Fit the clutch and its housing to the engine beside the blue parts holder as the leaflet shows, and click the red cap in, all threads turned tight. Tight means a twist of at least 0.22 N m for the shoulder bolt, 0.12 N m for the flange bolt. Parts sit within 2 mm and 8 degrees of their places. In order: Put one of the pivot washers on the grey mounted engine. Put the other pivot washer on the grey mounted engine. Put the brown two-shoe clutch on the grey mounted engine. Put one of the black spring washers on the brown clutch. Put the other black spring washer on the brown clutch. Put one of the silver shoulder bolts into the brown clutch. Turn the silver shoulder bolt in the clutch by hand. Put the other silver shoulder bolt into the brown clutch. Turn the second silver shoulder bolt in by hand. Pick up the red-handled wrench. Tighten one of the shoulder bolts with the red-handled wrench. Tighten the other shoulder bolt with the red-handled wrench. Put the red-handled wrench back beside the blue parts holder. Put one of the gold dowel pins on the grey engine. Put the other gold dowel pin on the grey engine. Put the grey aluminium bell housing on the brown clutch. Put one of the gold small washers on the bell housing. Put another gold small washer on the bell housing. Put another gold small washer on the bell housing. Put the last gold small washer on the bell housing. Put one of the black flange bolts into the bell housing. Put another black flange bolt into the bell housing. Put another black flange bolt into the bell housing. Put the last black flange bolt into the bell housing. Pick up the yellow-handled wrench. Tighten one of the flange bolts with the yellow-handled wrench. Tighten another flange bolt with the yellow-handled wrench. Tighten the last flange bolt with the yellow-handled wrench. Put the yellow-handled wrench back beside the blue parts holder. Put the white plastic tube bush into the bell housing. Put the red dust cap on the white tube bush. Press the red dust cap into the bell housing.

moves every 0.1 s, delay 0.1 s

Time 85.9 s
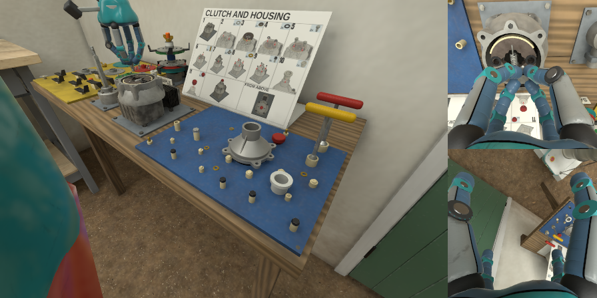C537 R600452233500600499432500573126t500427623i572500623m500572623r428500623e606425166 L440535382501600500401501487010t500511624i509500623m500488623r487500623e399452329 E547537

L497501502t499487493m497518490
Lt499487493m497518490
Lt499487493m497518490
L500499499t499487493i489500494m497518490
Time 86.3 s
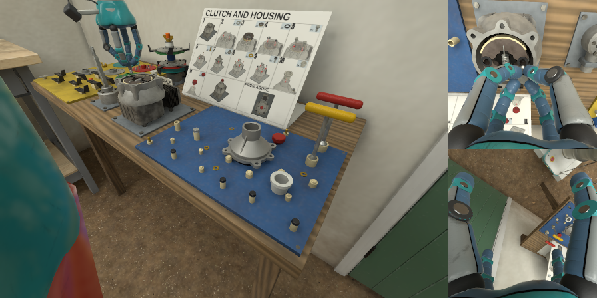C537 R600452233500600499432500573126t500427623i572500623m500572623r428500623e606425166 L439536383501600500401501484010t500511624i509500623m500488623r487500623e399453329 E547537

Lt499487493m497518490
Lt499487493m497518490
Lt499487493m496518490
L499500500500497500500t499487493m496518490
L499502499500493500500t499487493m496518490
L499505499500492500500t499487493m496518490
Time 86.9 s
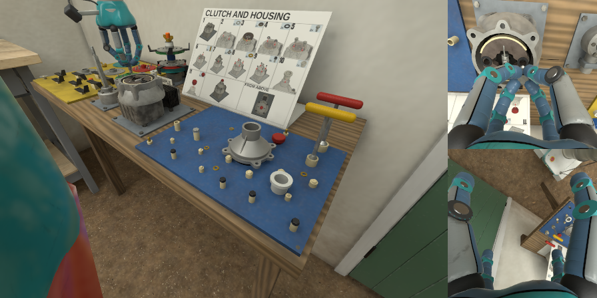C537 R600452233500600499432500573126t500427623i572500623m500572623r428500623e606425166 L439537383501600500402501481010t500511624i509500623m500488623r487500623e399453329 E547537

L499506499501492501500t499487493i490500494m496518490
L499506499501494501500t499487493m496518490r518500490
L500506499500498500500t499487493m496518490
L500506499t499487493m496518490
